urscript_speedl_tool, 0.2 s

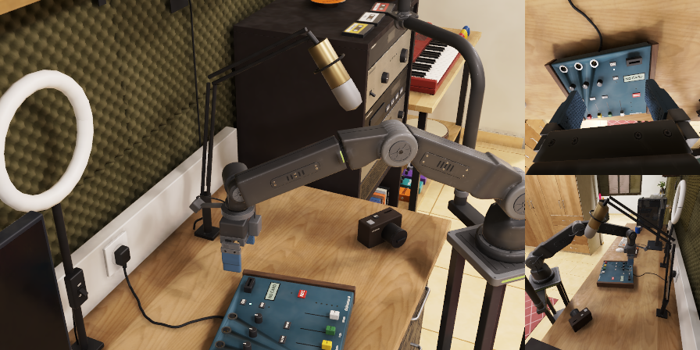R -64 878 1185, 0 100 0, 26 0 97, 94. Camera 1817, -1 50 87, 100 2 0

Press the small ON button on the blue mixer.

halt
